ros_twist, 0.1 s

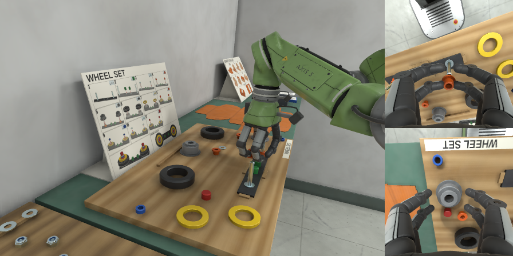R 359 -389 72, 0 0 -100, 1 100 0, 64, tips 19 -40 147, 18 40 147, -18 40 147, -18 -40 147. L 316 -4 109, 0 0 -100, 35 94 0, 14, tips 18 15 131, 18 -15 130, -18 -15 130, -18 16 131. Base. Camera 246 611 387, 36 -87 -33, -92 -39 4

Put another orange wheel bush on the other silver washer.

right_twist: {linear: {x: 0.000, y: 0.000, z: 0.000}, angular: {x: 0.00, y: 0.00, z: 0.00}}
right_gripper: {position: 0.065}
right_thumb: {thumb_x: 0.000, thumb_y: 0.000, thumb_z: 0.000}
right_index: {index_x: 0.000, index_y: 0.000, index_z: 0.000}
right_middle: {middle_x: 0.000, middle_y: 0.000, middle_z: 0.000}
right_ring: {ring_x: 0.000, ring_y: 0.000, ring_z: 0.000}
left_twist: {linear: {x: -0.019, y: 0.015, z: -0.035}, angular: {x: 0.00, y: 0.00, z: 0.00}}
left_gripper: {position: 0.014}
left_thumb: {thumb_x: 0.000, thumb_y: 0.000, thumb_z: 0.000}
left_index: {index_x: 0.000, index_y: 0.000, index_z: 0.000}
left_middle: {middle_x: 0.000, middle_y: 0.000, middle_z: 0.000}
left_ring: {ring_x: 0.000, ring_y: 0.000, ring_z: 0.000}
cmd_vel: {linear: {x: 0.000, y: 0.000}, angular: {z: 0.00}}
